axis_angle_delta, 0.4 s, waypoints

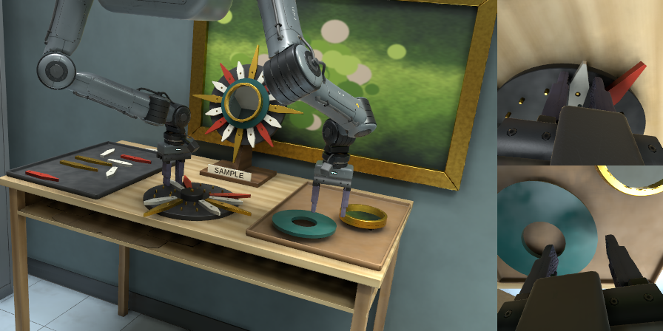R 135 -440 877, 0 0 -100, 21 -98 0, 65. L 192 73 830, 0 1 -100, 87 -49 0, 31. Base. Camera -1137 -743 1358, 88 38 -28, 41 -91 9

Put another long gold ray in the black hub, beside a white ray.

right position: 0.0 0.0 0.0
left position: 0.0 0.0 1.4; rotation: -0.90 0.39 0.20 0.2
base: 0.0 0.0 0.0
